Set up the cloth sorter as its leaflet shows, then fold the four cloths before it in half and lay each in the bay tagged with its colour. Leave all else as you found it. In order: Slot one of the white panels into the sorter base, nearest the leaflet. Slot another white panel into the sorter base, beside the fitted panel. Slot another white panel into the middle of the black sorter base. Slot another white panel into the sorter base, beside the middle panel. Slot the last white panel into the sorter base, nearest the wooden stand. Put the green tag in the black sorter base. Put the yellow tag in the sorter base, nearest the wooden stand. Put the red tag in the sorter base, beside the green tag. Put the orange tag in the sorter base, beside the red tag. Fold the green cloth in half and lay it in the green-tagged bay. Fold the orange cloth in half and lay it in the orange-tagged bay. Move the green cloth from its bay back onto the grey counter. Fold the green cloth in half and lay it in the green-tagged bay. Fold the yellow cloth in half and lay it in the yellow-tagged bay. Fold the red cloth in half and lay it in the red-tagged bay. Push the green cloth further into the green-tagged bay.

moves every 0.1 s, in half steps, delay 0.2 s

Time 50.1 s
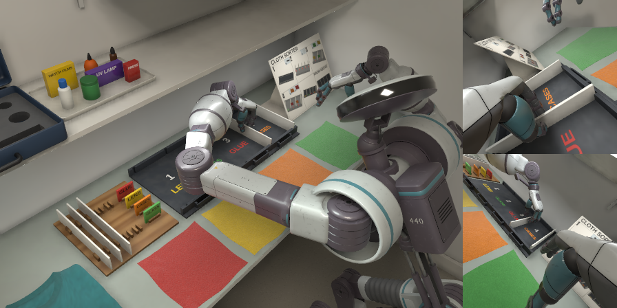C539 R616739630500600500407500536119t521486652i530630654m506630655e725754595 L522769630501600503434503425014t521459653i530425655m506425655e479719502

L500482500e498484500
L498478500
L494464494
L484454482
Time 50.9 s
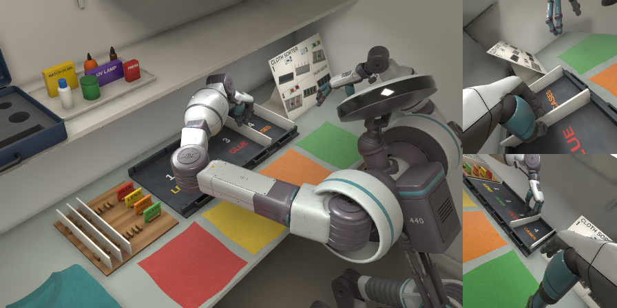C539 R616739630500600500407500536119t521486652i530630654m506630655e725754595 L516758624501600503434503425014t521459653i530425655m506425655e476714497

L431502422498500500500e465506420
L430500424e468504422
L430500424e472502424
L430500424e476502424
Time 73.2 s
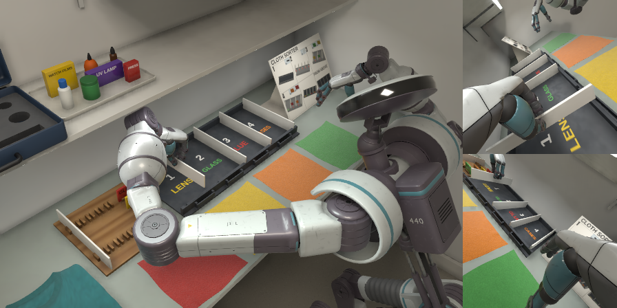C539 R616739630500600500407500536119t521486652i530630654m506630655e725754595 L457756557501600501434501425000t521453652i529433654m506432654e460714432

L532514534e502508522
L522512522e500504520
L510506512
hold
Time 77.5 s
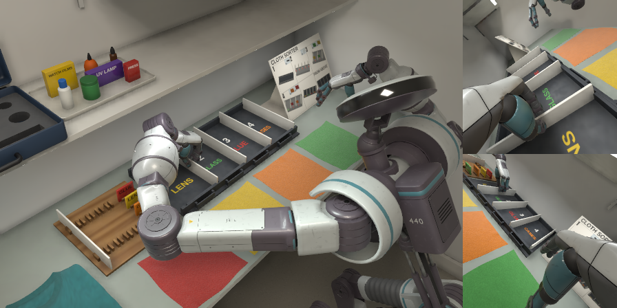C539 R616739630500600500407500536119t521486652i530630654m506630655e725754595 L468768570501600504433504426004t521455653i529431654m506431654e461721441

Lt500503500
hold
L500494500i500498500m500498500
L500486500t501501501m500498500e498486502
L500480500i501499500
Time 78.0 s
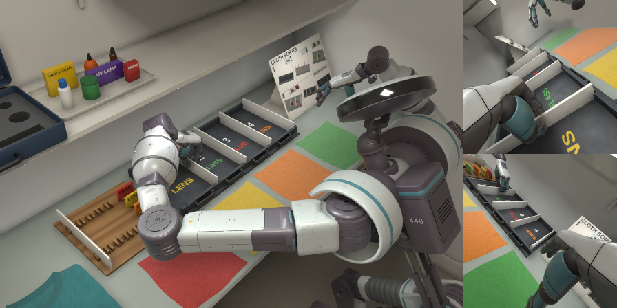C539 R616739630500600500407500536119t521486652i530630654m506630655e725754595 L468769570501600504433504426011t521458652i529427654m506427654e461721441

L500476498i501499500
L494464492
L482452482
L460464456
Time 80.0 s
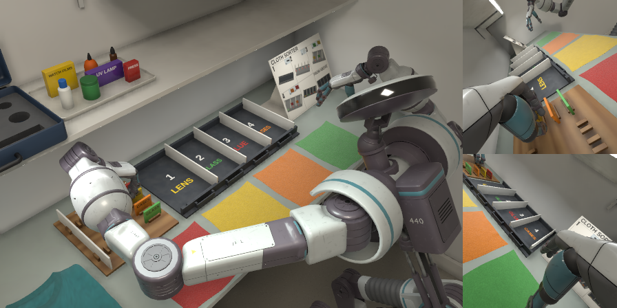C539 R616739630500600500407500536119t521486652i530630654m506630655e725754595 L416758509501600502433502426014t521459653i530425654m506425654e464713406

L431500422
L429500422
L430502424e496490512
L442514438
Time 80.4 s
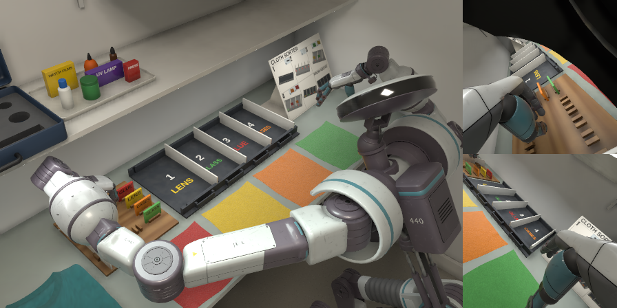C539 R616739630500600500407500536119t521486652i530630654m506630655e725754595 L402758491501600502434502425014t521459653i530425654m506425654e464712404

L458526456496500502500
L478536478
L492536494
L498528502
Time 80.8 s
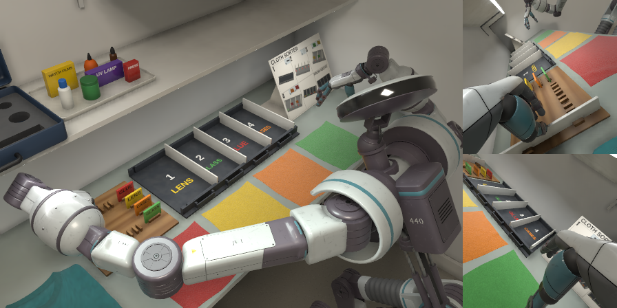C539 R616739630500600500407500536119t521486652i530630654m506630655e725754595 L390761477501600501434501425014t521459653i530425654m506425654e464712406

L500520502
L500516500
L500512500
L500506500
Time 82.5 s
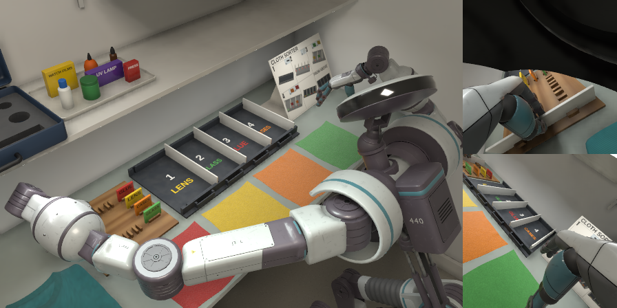C539 R616739630500600500407500536119t521486652i530630654m506630655e725754595 L389768476500600500434500425004t521456653i530432655m506431655e464715407

Li499515493
Lm501510495
hold
Lt503476491
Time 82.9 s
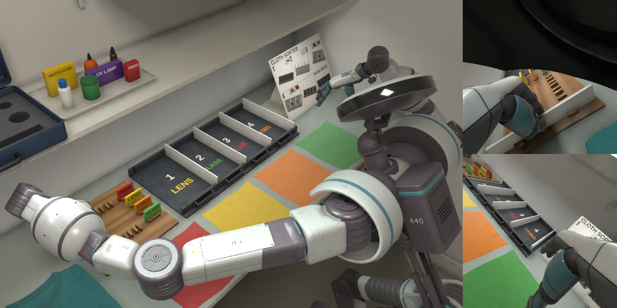C539 R616739630500600500407500536119t521486652i530630654m506630655e725754595 L389768476500600500434500425000t521452653i529432654m505432655e464715407

hold
L500494500
L500490500
L500484500
L500478500
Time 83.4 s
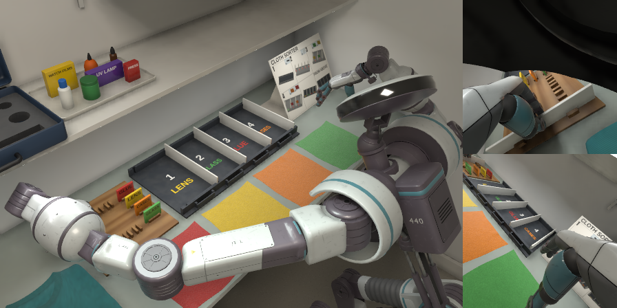C539 R616739630500600500407500536119t521486652i530630654m506630655e725754595 L389768476500600500434500425000t521452653i529432654m506432655e464715407

L500462500
L500446500e498474500
L506432504
L512430512
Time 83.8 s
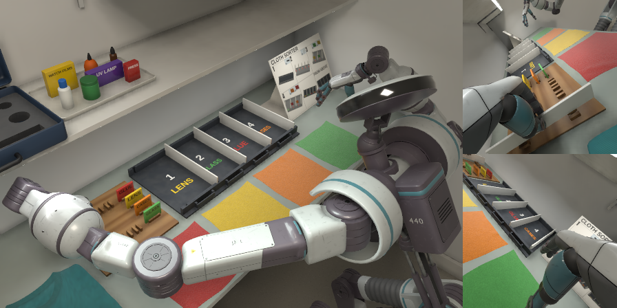C539 R616739630500600500407500536119t521486652i530630654m506630655e725754595 L389762476500600500434500425000t521452653i529432654m506432654e464713407

L530454534
L548482552
L558500562
L558500564e502502492
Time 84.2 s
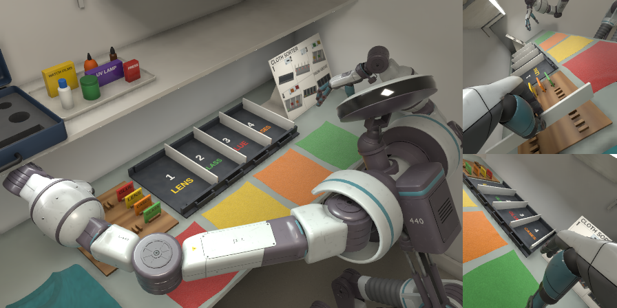C539 R616739630500600500407500536119t521486652i530630654m506630655e725754595 L393750481500600500434500425000t521452653i529432654m506432654e464709406

L560500564e502500494
L560500564e500504500
L560502564e502506500
L558500566e500504506
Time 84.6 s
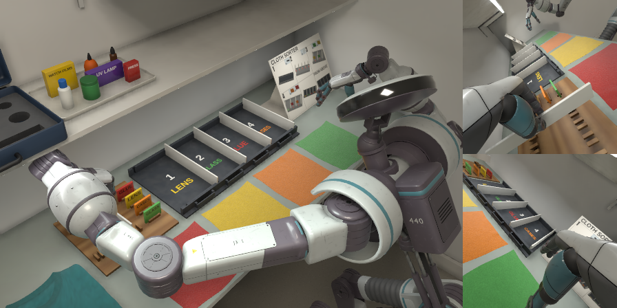C539 R616739630500600500407500536119t521486652i530630654m506630655e725754595 L405751495499600499434499425000t521452653i529431654m506432654e464709404

L558500564e498504510
L558500564e496502516
L558500564
L558498564
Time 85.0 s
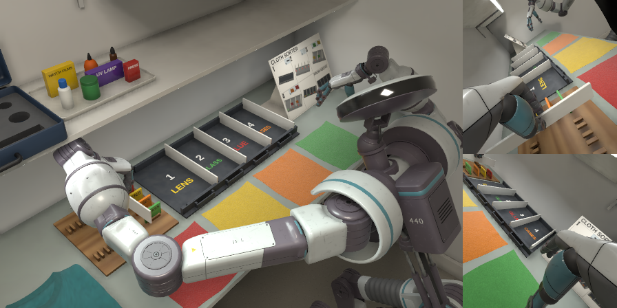C539 R616739630500600500407500536119t521486652i530630654m506630655e725754595 L417751509500600499434499425000t521452653i529431654m506432654e464710406

L558500562
L558502564
L554514562502500498500t502477491m501510495e496506526
L550526560504500498500e496508526
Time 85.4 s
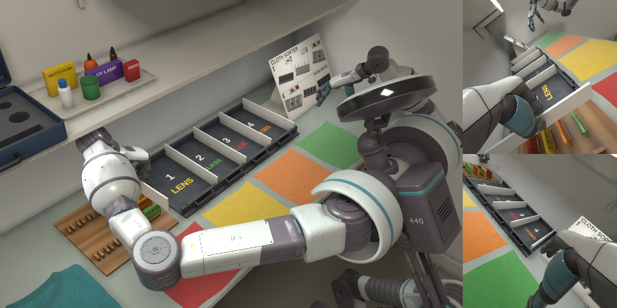C539 R616739630500600500407500536119t521486652i530630654m506630655e725754595 L429751523500600499434499425000t521452653i529431654m506432654e463711411

L540532552504500498500e498514522
L530532542504500498500e498516520
L520526532504500498500
L514518522504500498500
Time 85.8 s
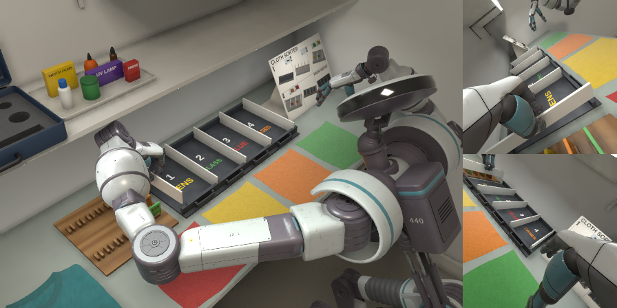C539 R616739630500600500407500536119t521486652i530630654m506630655e725754595 L438756535501600501434501425000t521452653i529431654m506432654e462713417

L508510510
L504504504
hold
hold
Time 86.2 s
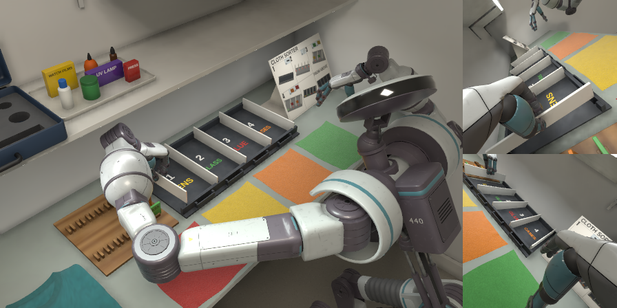C539 R616739630500600500407500536119t521486652i530630654m506630655e725754595 L441760539502600503434503425000t521452653i529431654m506432654e461716419

L500500498500506500500
L500500498500508502500
L500502500500506502500
L500504500
L500506500
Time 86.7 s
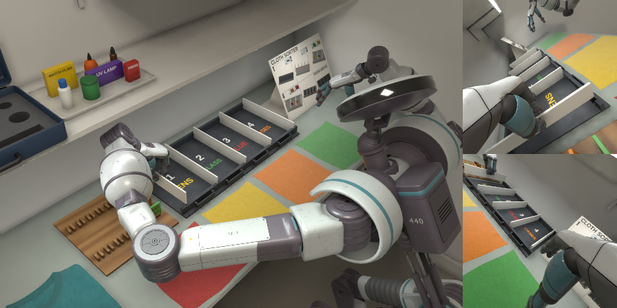C539 R616739630500600500407500536119t521486652i530630654m506630655e725754595 L441760539501600503431503427000t521452653i529431654m506432654e461716420

L500508500
L500510500
L500512500
L500512500
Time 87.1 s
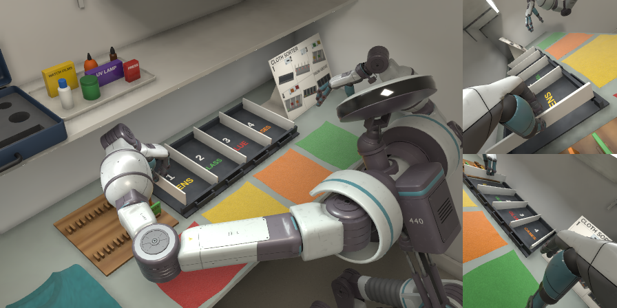C539 R616739630500600500407500536119t521486652i530630654m506630655e725754595 L441761539501600503431503428000t521452653i529431654m506432654e461717420

L500510500
L500506500
hold
hold
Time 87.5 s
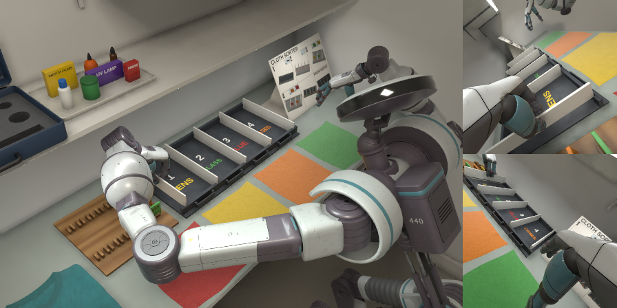C539 R616739630500600500407500536119t521486652i530630654m506630655e725754595 L441764539501600503431503428000t521452653i529431654m506432654e461718420

hold
L500506500
L500512500
L500514500
L500512500
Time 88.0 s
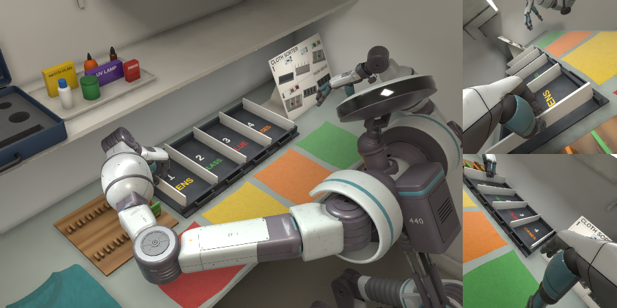C539 R616739630500600500407500536119t521486652i530630654m506630655e725754595 L441765539501600503431503428000t521452653i529431654m506432654e461718420

L500510500
L500510500
L500508500t501478491m500511494
L500506500e500494498
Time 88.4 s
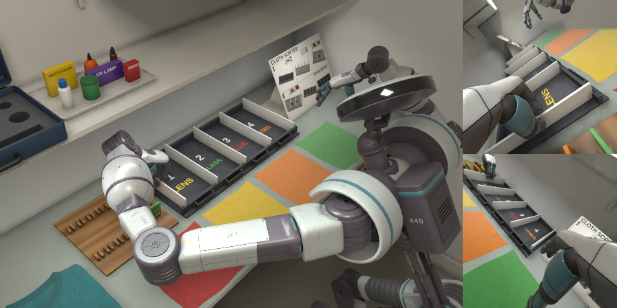C539 R616739630500600500407500536119t521486652i530630654m506630655e725754595 L441768539501600503431503428000t521452653i529431654m506432654e462719420

hold
hold
hold
L500506500
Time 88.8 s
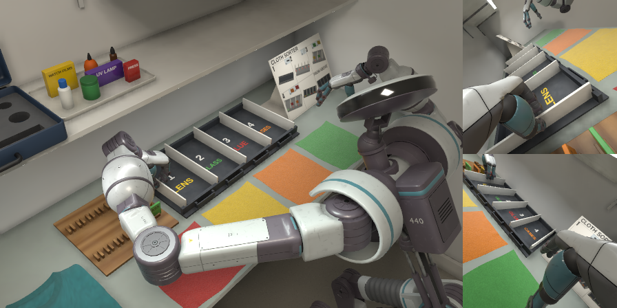C539 R616739630500600500407500536119t521486652i530630654m506630655e725754595 L441769539501600503431502428000t521452653i529432654m505432654e462719420

L500508500
L500510500
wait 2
L498506500t500488496i501508497m501505498
L498502500t500499500i500501500m500501500
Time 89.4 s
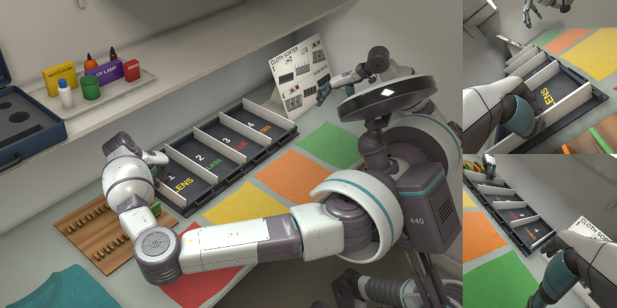C539 R616739630500600500407500536119t521486652i530630654m506630655e725754595 L441769539501600503431503428000t521452653i529432654m505432654e462719420

Lt500501500i500499500m500499500
L500502500
Lt500500499i500499499m500499499
Lt500501500m500499500
Lt500504500i499496500m500496500
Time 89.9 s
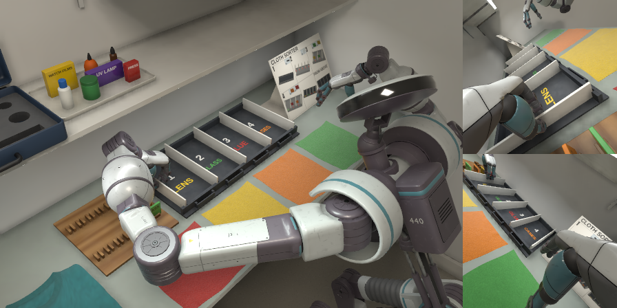C539 R616739630500600500407500536119t521486652i530630654m506630655e725754595 L441769539501600503431503428004t521455653i529430654m505431654e462719420

Li499495500m500496500
L500498500i500497501
L500492500m500497500
L500486500
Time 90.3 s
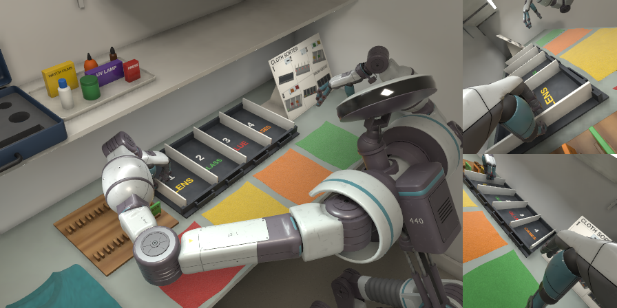C539 R616739630500600500407500536119t521486652i530630654m506630655e725754595 L441769539501600503431503428011t521458653i528426654m505427654e462719420

L500488500i501500500
L500488500m501500500
L500478500i501499500
L500464498500496500500t500501500
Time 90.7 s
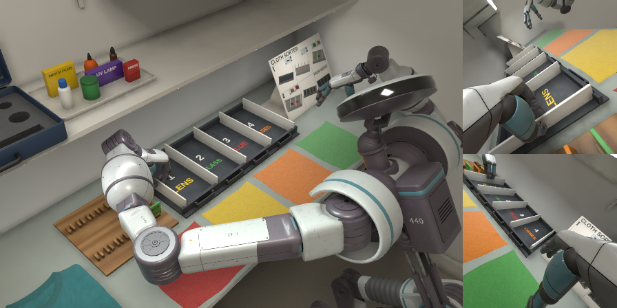C539 R616739630500600500407500536119t521486652i530630654m506630655e725754595 L441767539501600503431503428013t521458653i529426654m505425654e462718420

L500466488500484500500
L500476480498472498500
L500488474498466498500e508484444
L498494474500464500500
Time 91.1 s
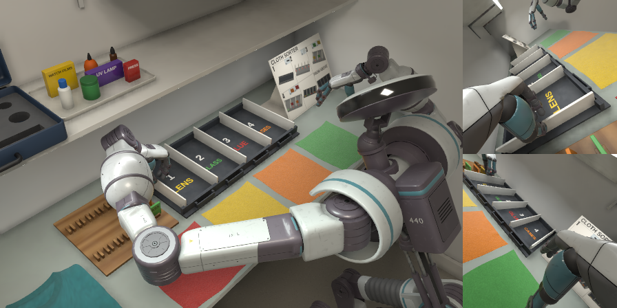C539 R616739630500600500407500536119t521486652i530630654m506630655e725754595 L441760538501600502436502423014t521459653i530425654m506425654e462717418

L498498474500464500500
L498498474500464500500
L498498474500464500500
L498498474500464500500
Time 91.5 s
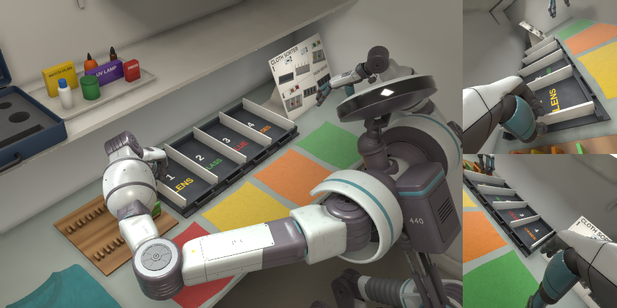C539 R616739630500600500407500536119t521486652i530630654m506630655e725754595 L440759532501600501459502409014t521459653i530425655m506425654e464714406

L500498474500464500500
L498498474500464500500
L498498474500464500500e516486454
L498498474500464500500e516484456
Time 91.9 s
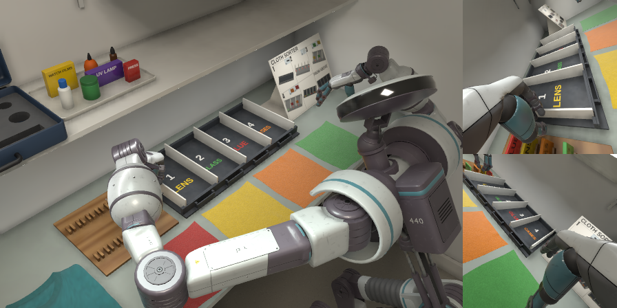C539 R616739630500600500407500536119t521486652i530630654m506630655e725754595 L440759527500600501485501401014t521459653i530425655m506425654e467712396

L498498474500464500500
L500498476500464500500
L500500476500464502500
L498502474500464502500
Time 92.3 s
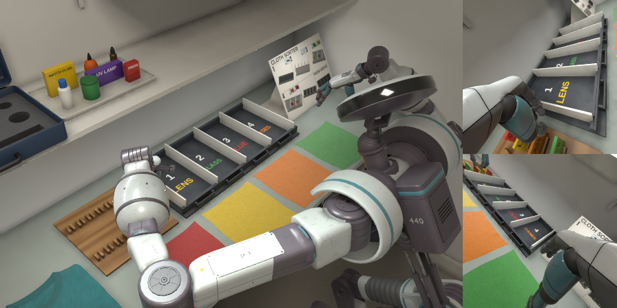C539 R616739630500600500407500536119t521486652i530630654m506630655e725754595 L440758521501600501512501401014t521459653i530425654m506425654e470709387

L498502476500464500500
L498504476498464500500
L500508476498466500500
L500510476500466500500
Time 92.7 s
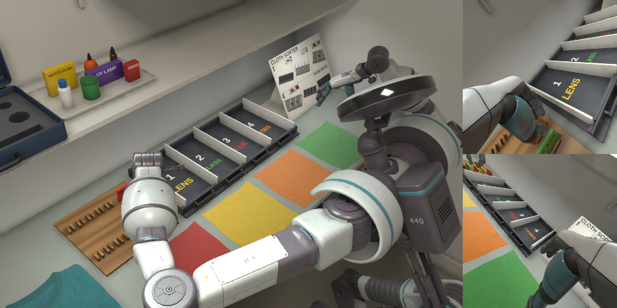C539 R616739630500600500407500536119t521486652i530630654m506630655e725754595 L440759516500600501538501407014t521459653i530425655m506425654e474709381

L500512476500464500500
L502514478500464500500
L500516480500468500500
L500514482498474502500
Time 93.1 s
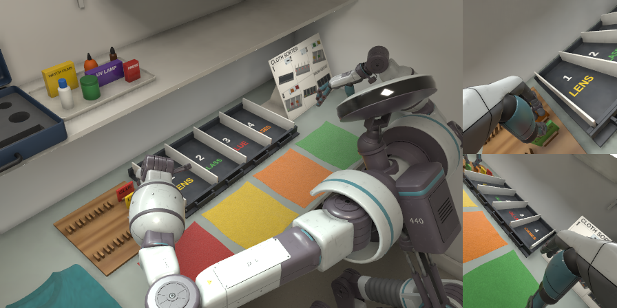C539 R616739630500600500407500536119t521486652i530630654m506630655e725754595 L440761511500600500560500420014t521459653i530425654m506425654e476708377

L500510486498480502500
L502506492500486500500
L500502496500492500500
L500502498
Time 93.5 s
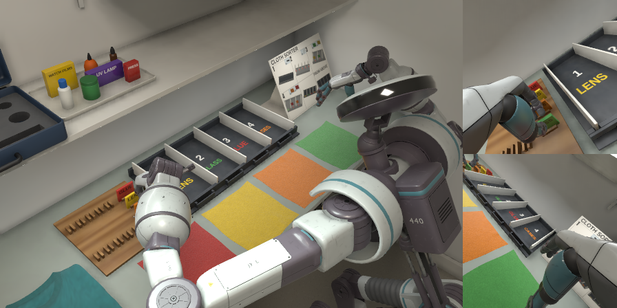C539 R616739630500600500407500536119t521486652i530630654m506630655e725754595 L440763507500600500574500432014t521459653i530425654m506425654e477709375

hold
hold
L498504502e498494504
L498508504
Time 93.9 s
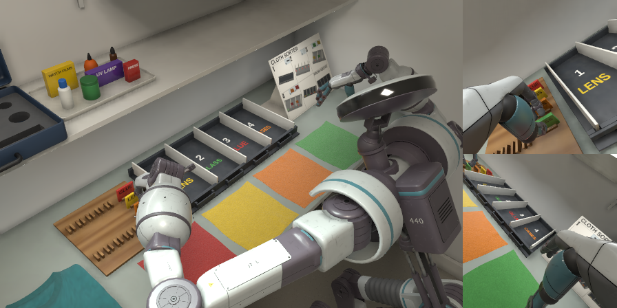C539 R616739630500600500407500536119t521486652i530630654m506630655e725754595 L440764507500600500575501434014t521459653i530425654m506425654e477709375

L498514504
L500518500
L500518500
L500516500
